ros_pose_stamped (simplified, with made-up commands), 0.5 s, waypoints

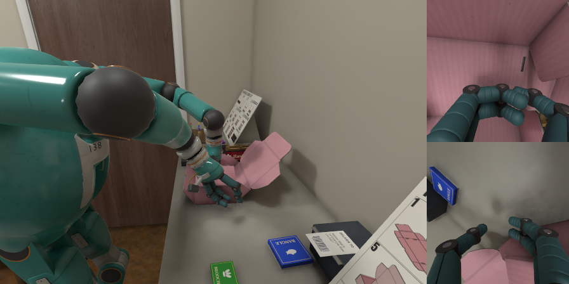R 523 -105 55, 57 -6 -82, -61 64 -47, 36, tips 0 -27 145, 12 26 147, -12 26 147. L 492 118 17, 0 18 -98, 1 98 18, 0, tips 0 31 129, 12 22 97, -12 22 97. Base. Camera 430 -646 425, 8 94 -33, 100 -9 -2
right_pose: {position: {x: 0.5229, y: -0.1051, z: 0.0546}, orientation: {x: -0.397, y: 0.867, z: -0.155, w: 0.258}}
right_gripper: {position: 0.0360}
right_thumb: {thumb_x: 0.0000, thumb_y: -0.0270, thumb_z: 0.1455}
right_index: {index_x: 0.0115, index_y: 0.0263, index_z: 0.1467}
right_middle: {middle_x: -0.0115, middle_y: 0.0258, middle_z: 0.1468}
left_pose: {position: {x: 0.4921, y: 0.1179, z: 0.0168}, orientation: {x: -0.003, y: -0.996, z: -0.089, w: 0.000}}
left_gripper: {position: 0.0000}
left_thumb: {thumb_x: 0.0000, thumb_y: 0.0308, thumb_z: 0.1293}
left_index: {index_x: 0.0115, index_y: 0.0219, index_z: 0.0970}
left_middle: {middle_x: -0.0115, middle_y: 0.0217, middle_z: 0.0974}
base: {forward: 0.0000, left: 0.0000, turn_left: 0.000}

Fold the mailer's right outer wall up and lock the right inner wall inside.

right_pose: {position: {x: 0.5210, y: -0.1068, z: 0.0592}, orientation: {x: -0.443, y: 0.835, z: -0.176, w: 0.274}}
right_thumb: {thumb_x: 0.0000, thumb_y: -0.0267, thumb_z: 0.1458}
right_index: {index_x: 0.0115, index_y: 0.0264, index_z: 0.1473}
right_middle: {middle_x: -0.0115, middle_y: 0.0256, middle_z: 0.1462}
left_pose: {position: {x: 0.4925, y: 0.1181, z: 0.0156}, orientation: {x: -0.003, y: -0.996, z: -0.087, w: 0.001}}
left_thumb: {thumb_x: 0.0000, thumb_y: 0.0308, thumb_z: 0.1297}
left_index: {index_x: 0.0115, index_y: 0.0218, index_z: 0.0964}
left_middle: {middle_x: -0.0115, middle_y: 0.0221, middle_z: 0.0975}
base: {forward: 0.0001, left: -0.0001, turn_left: 0.000}
